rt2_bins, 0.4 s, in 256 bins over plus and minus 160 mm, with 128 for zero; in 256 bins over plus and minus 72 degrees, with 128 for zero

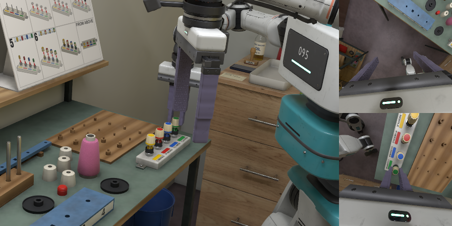R 332 -350 78, 0 0 -100, 86 -51 0, 24. L 496 290 342, 0 0 -100, 0 -100 0, 128. Camera 775 1157 696, -25 -90 -36, -97 23 11

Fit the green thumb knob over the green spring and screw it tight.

0 128 128 128 128 128 128 186 128 128 128 128 128 128 0
